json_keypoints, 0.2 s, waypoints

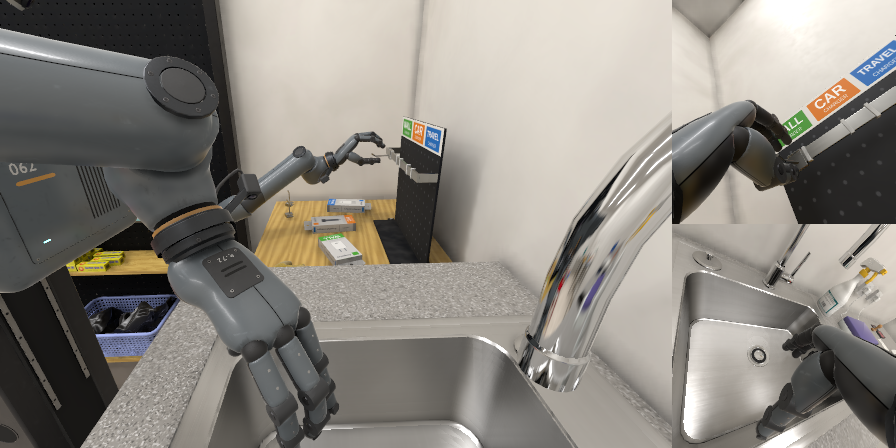R 522 -262 192, 0 0 -100, 82 -57 0, 96, tips 17 -13 122, 29 106 123, 6 107 125, -18 107 121. L 677 497 267, 97 9 -22, -21 -2 -98, 30, tips 16 -23 124, 26 -69 125, 6 -69 125, -14 -65 121. Base. Camera 593 -466 440, -5 92 -40, 100 5 0
{"right": {"points": [522.1, -261.7, 312.1, 474.2, -228.7, 192.1, 569.3, -295.1, 192.0], "thumb": [16.9, -12.7, 121.9], "index": [29.1, 106.0, 123.5], "middle": [5.6, 107.0, 124.6], "ring": [-18.0, 106.8, 121.1]}, "left": {"points": [560.6, 486.6, 292.3, 671.9, 496.9, 242.2, 682.6, 497.9, 290.9], "thumb": [16.3, -22.9, 123.9], "index": [25.5, -69.3, 125.0], "middle": [5.6, -69.3, 124.6], "ring": [-14.2, -65.0, 121.2]}, "base": [0.0, 0.0, 0.000]}

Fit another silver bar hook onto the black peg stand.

{"right": {"points": [521.5, -261.7, 312.3, 473.7, -228.7, 192.4, 568.9, -295.1, 192.3]}, "left": {"points": [524.4, 482.4, 292.6, 635.0, 492.6, 239.1, 647.2, 493.7, 294.8], "thumb": [16.3, -19.9, 123.8], "index": [26.1, -73.3, 125.0], "middle": [5.6, -72.8, 124.7], "ring": [-15.2, -73.1, 121.2]}, "base": [0.0, 0.0, 0.001]}
